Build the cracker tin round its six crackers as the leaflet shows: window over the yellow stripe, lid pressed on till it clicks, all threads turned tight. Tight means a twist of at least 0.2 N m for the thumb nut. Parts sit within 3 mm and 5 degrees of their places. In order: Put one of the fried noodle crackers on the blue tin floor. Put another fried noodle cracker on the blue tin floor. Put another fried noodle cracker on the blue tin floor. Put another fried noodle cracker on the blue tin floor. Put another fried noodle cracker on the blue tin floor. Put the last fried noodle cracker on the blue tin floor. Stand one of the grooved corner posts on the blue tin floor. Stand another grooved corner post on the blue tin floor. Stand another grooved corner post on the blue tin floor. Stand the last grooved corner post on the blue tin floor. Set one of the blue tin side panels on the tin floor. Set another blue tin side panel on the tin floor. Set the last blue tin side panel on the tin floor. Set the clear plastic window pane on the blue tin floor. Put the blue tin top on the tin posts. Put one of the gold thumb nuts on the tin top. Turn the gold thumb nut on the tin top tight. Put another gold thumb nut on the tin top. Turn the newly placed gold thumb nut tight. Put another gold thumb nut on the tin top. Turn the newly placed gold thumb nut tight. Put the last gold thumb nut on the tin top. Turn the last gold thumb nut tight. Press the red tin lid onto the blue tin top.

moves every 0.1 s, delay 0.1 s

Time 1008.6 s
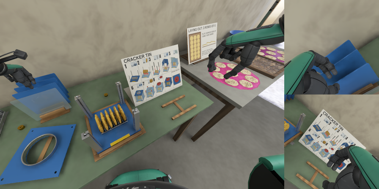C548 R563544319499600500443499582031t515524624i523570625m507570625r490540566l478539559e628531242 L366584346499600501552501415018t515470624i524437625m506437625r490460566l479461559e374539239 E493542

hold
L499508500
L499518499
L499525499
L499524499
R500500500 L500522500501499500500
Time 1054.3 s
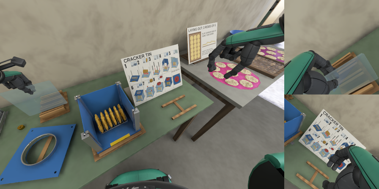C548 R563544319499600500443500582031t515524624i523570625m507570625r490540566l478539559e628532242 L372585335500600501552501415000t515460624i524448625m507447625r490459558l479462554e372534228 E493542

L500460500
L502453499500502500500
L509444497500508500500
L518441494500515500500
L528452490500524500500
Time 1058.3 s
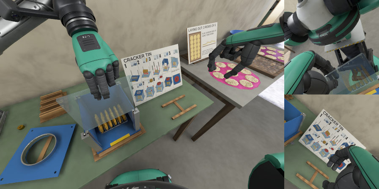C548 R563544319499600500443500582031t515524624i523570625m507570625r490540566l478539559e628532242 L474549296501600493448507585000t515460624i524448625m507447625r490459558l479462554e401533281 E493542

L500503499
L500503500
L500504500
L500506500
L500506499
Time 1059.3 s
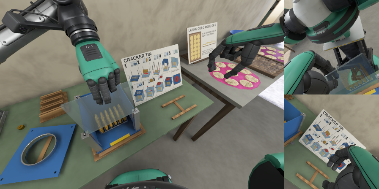C548 R563544319499600500443500582031t515524624i523570625m507570625r490540566l478539559e628532242 L475553296501600493447507585000t515460624i524448625m507447625r490459558l479462554e400535280 E493542

L499508500
L499519500
L500531500
L500538500e495515493
L500544500e495516492
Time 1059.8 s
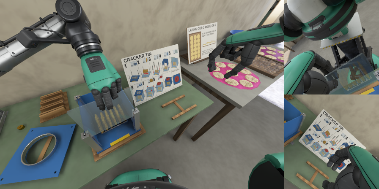C548 R563544319499600500443500582031t515524624i523570625m507570625r490540566l478539559e628532242 L474566296501600493448507585000t515460624i524448625m507447625r490459558l479462554e398541279 E493542

L500546500e495517492
L500547499e497519493
L500545500e498518493
L500540500e499515494
L500532500e499511495
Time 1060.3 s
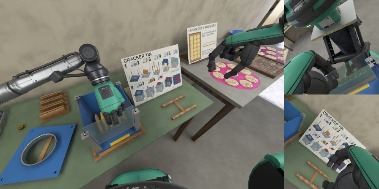C548 R563544319499600500443499582031t515524624i523570625m507570625r490540566l478539559e628532242 L474587296501600492448507585000t515460624i524448625m507447625r490459558l479462554e397549275 E493542

L500523499
L500515500
L500508500
L500502500
hold
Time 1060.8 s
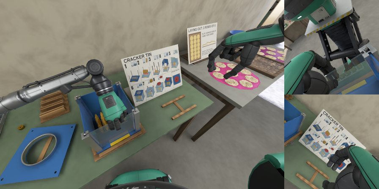C548 R563544319499600500443500582031t515524624i523570625m507570625r490540566l478539559e628532242 L474594296501600493448507585000t515460624i524448625m506447625r490459558l479462554e397552274 E493542

hold
L500501500t501489496i499505498m499505498
Lt499500500i500501500m500501500
Lt500501500i500499500m500499500
Lt500501500i500498500m500498500
Lt500501500i500497500m500497500
Lt500502500i500497500m500497500
Lt500508500i500492500m500492500r500500502l500500502
Lt500506500r500501504
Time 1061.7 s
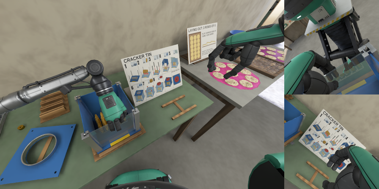C548 R563544319499600500443500582031t515524624i523570625m507570625r490540566l478539559e628532242 L474594296501600493448507585011t515467624i524441625m506440625r490459559l479462555e397552274 E493542

Li499494500l500499504
Lt500502500
Lr500500502l500499503
Lr500500502
L500493500
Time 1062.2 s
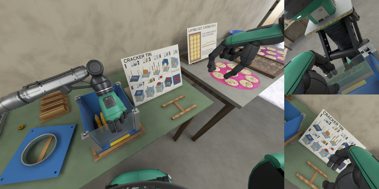C548 R563544319499600500443499582031t515524624i523570625m507570625r490540566l478539559e628532242 L474594296501600493448507585018t515470624i523437625m506437625r491460563l479461559e397552274 E493542

L500483500r499500503l500500501
L500470500
L500460500r500500502
L500460500
L500468500e501486505
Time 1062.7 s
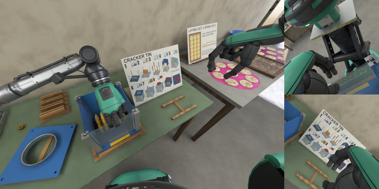C548 R563544319499600500443499582031t515524624i523570625m507570625r490540566l478539559e628532242 L474580296501600493448507585018t515470624i523437625m506437625r490460566l478461560e397547276 E493542

L500481500e500490503
L500491500
hold
L500500500
hold
hold
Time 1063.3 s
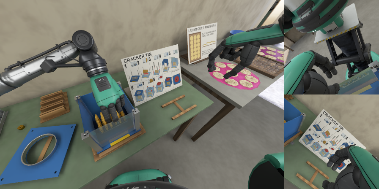C548 R563544319499600500443499582031t515524624i523570625m507570625r490540566l478539559e628532242 L474575296501600493448507585018t515470624i523437625m506437625r490460566l478461560e397545277 E493542

hold
Lt500502500i501496500m500499500
Lt500517502i501479500m500488501r499500506l501500501
Lt500541498i500460496m500465499r498493527l501500515
Lt500556487i498446486m498447490r496456547l497479540
Lt500546483i497455482m498448483r498422536l492437538
Lt500529483m498468485r499420510l489417508
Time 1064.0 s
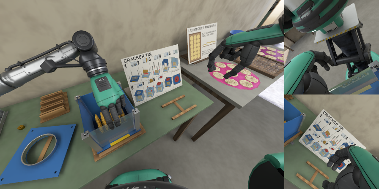C548 R563544319499600500443500582031t515524624i523570625m507570625r490540566l478539559e628532242 L474575296501600493448507585096t515524616i523381615m505385618r489421614l475440601e397545277 E493542

Li499489492m499485490r499455494l492439488
Lr500483493l499474483
Lt500502498r500492496l501492492
L494500499500496500500t501500500i499501501m500500501r500495497
L483501497500490500500t500499500
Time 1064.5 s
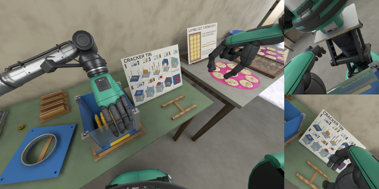C548 R563544319499600500443500582031t515524624i523570625m507570625r490540566l478539559e628532242 L474575296501600493446507584096t515536607i521371607m504370608r488370606l469376585e397545276 E493542

L468502495500481500500
L455503493500474500500
L447503491500469501500
L444503490501467501500
L444503491501467501500
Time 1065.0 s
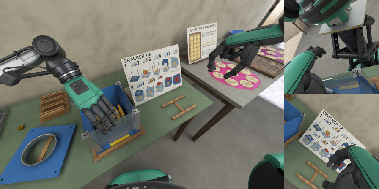C548 R563544319499600500443499582031t515524624i523570625m507570625r490540566l478539559e628532242 L455576293503600494418506557096t515535607i521372608m504371609r488370605l469376585e378541250 E493542

L444504491500467501500
L444504491500467501500
L444504491500467501500
L444504491500467501500e504470436
L444504491500467501500e510473442
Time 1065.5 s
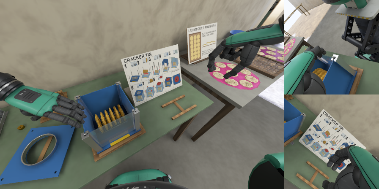C548 R563544319499600500443499582031t515524624i523570625m507570625r490540566l478539559e628532242 L427578289505600497400505503096t515535607i521372608m504371609r488370605l469376585e373527214 E493542

L444503491501467501500e514478447
L444503491501467501500
L445508491501467501500
L446518491500468501500
L454533493500473501500
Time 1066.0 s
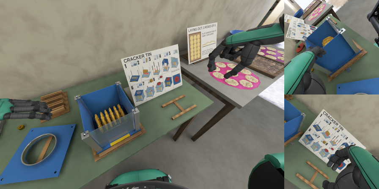C548 R563544319499600500443499582031t515524624i523570625m507570625r490540566l478539559e628532242 L396583285504600501418504443096t515535607i521372608m504371609r488370605l469376585e380517193 E493542

L468549495500482501500
L484560497500490501500
L494563499
L500554500
L501540500
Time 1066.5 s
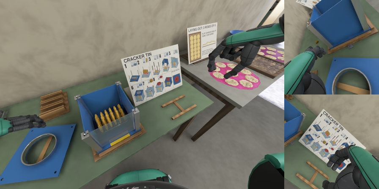C548 R563544319499600500443500582031t515524624i523570625m507570625r490540566l478539559e628532242 L388610283504600501430503429096t515535607i521372608m504371609r488370605l469376585e378520196 E493542

L501524500
L501511500
hold
hold
hold
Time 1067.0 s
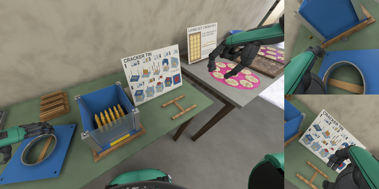C548 R563544319499600500443499582031t515524624i523570625m507570625r490540566l478539559e628532242 L388616283503600501429503429096t515535607i521372608m504371609r488370605l469376585e377522199 E493542

hold
L501507500
L501515500
L501521500
L500521500
L500519500
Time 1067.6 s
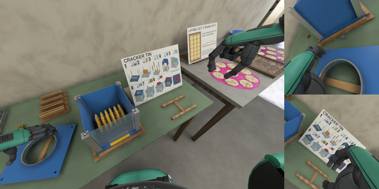C548 R563544319499600500443500582031t515524624i523570625m507570625r490540566l478539559e628532242 L388624283503600501429503430096t515535607i521372608m504371609r488370605l469376585e375525202 E493542

L500516500
L500510500
L500504500
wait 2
Lt500497504i500504504m500506504r500504504l501504504
hold
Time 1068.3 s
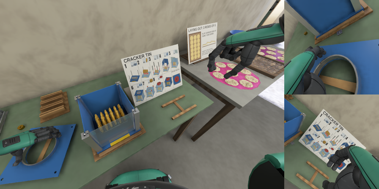C548 R563544319499600500443499582031t515524624i523570625m507570625r490540566l478539559e628532242 L388628283503600501429503430096t515535607i521372608m504371610r488370605l470376585e374526204 E493542

Li500505504m500505504r500504504l501503504
Lt500497503i500506505m500504504r500505504
Lt500497503m500504504r500505504l501501502
Lt500499501i501505504m500505504r500505504l501504504
Lt500502497i501506504m500506503r500505504l501505504
